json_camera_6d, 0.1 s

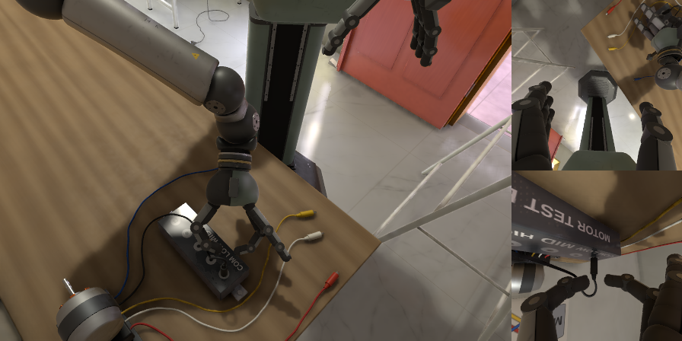R -48 146 597, -7 100 -7, 99 8 10, 19, tips 0 -19 129, 23 99 132, 0 18 131, -23 98 133. L 190 -192 537, -7 62 78, -100 1 -10, 126, tips 0 76 145, 23 -74 147, 0 -74 147, -23 -74 147. Base. Camera 634, 7 -62 -78
{"right": {"position": [-0.048, 0.146, 0.597], "rotation": [-0.102, 0.060, 0.993, 0.992, 0.077, 0.097], "gripper": 0.019, "thumb": [0.000, -0.019, 0.129], "index": [0.023, 0.099, 0.132], "middle": [0.000, 0.018, 0.131], "ring": [-0.023, 0.098, 0.133]}, "left": {"position": [0.190, -0.192, 0.537], "rotation": [0.066, 0.787, -0.613, -0.995, 0.008, -0.097], "gripper": 0.126, "thumb": [0.000, 0.076, 0.145], "index": [0.023, -0.074, 0.147], "middle": [0.000, -0.074, 0.147], "ring": [-0.023, -0.074, 0.147]}, "base": [0.000, 0.000, 0.000]}

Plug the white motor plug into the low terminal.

{"right": {"position": [-0.042, 0.131, 0.603], "rotation": [0.060, -0.058, 0.997, 0.994, 0.092, -0.054], "gripper": 0.021, "thumb": [0.000, -0.020, 0.129], "index": [0.023, 0.102, 0.130], "middle": [0.000, 0.019, 0.131], "ring": [-0.023, 0.102, 0.129]}, "left": {"position": [0.191, -0.192, 0.538], "rotation": [0.066, 0.788, -0.612, -0.995, 0.008, -0.097], "gripper": 0.126, "thumb": [0.000, 0.076, 0.145], "index": [0.023, -0.074, 0.147], "middle": [0.000, -0.074, 0.147], "ring": [-0.023, -0.074, 0.147]}, "base": [0.000, 0.000, 0.001]}
